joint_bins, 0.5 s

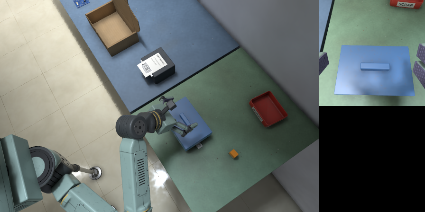R joints 68 88 -58 130 -109 87 51, 729 -18 180, 73 9 -68, 13 -99 0, 120. Torso joints 539. Base. Camera 583 -269 992, 9 36 -93, 90 -43 -8

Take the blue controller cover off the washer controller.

130 124 121 131 121 126 130 191 128 128 128 128
